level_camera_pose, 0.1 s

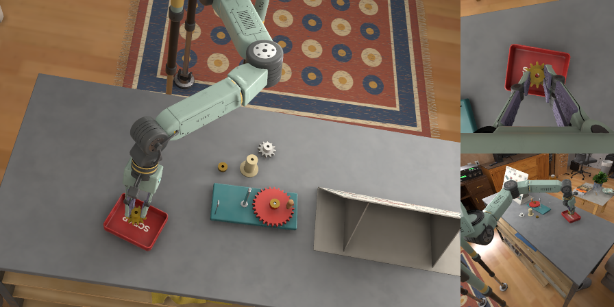R -59 1382 589, -10 93 -34, -96 0 27, 24. Base. Camera 1461, 11 87 48, 99 -13 0
R485846397490593466404500527024 B500500500

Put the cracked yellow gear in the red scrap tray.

R485848397490593466404500527016
